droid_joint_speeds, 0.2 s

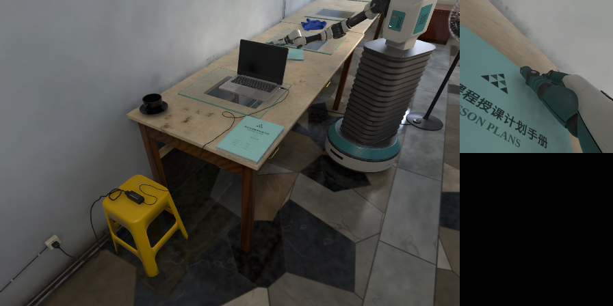R joints 11 49 66 11 -26 45, 499 -687 761, 31 -23 -92, 74 -55 39, 17, tips 69 88 87, 30 116 117, 5 124 124, -19 116 119, -43 99 102. Torso joints 265. Base. Camera 1807 1111 1579, -34 -68 -65, -89 46 -2

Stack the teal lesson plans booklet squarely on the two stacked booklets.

[-0.42, 0.09, 0.45, -0.37, -0.13, 0.63, 0.85, 0.000, 0.000, 0.000, 0.000, 0.000, 0.000, 0.000, 0.000, 0.000, 0.000, 0.000, 0.000, 0.000, 0.000, 0.000, 0.000, 0.000, 0.000, 0.00]
